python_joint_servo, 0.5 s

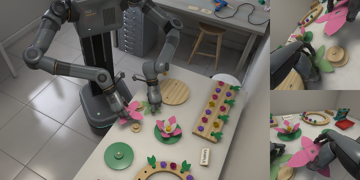R joints 56 54 -72 106 32 -53 107, 639 -53 68, 10 45 -89, 96 -27 -3, 44, tips 17 6 124, 27 90 125, 6 44 73, -13 40 65. L joints 46 46 -48 90 -142 61 -137, 619 99 -1, 2 0 -100, -99 12 -2, 23, tips 17 -19 107, 26 -73 108, 6 -44 67, -13 -42 60. Torso joints 604. Base. Camera 1317 -307 1069, -60 26 -75, 40 92 0
right.servo_j([0.985, 0.936, -1.264, 1.859, 0.550, -0.923, 1.868])
right.gripper.move(0.044)
right.move_thumb(0.017, 0.006, 0.124)
right.move_index(0.027, 0.090, 0.125)
right.move_middle(0.006, 0.044, 0.073)
right.move_ring(-0.013, 0.040, 0.065)
left.servo_j([0.794, 0.800, -0.846, 1.569, -2.470, 1.071, -2.383])
left.gripper.move(0.023)
left.move_thumb(0.017, -0.019, 0.107)
left.move_index(0.026, -0.073, 0.108)
left.move_middle(0.006, -0.044, 0.067)
left.move_ring(-0.013, -0.042, 0.060)
torso.move(0.604)
base.move(0.000, 0.000, 0.000)

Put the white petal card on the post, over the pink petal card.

right.servo_j([0.985, 0.937, -1.264, 1.859, 0.550, -0.924, 1.868])
right.move_index(0.027, 0.089, 0.125)
right.move_middle(0.006, 0.044, 0.074)
right.move_ring(-0.013, 0.040, 0.066)
left.servo_j([0.802, 0.806, -0.843, 1.577, -2.463, 1.083, -2.383])
left.gripper.move(0.019)
left.move_thumb(0.018, -0.022, 0.107)
left.move_index(0.026, -0.071, 0.108)
left.move_ring(-0.013, -0.041, 0.060)
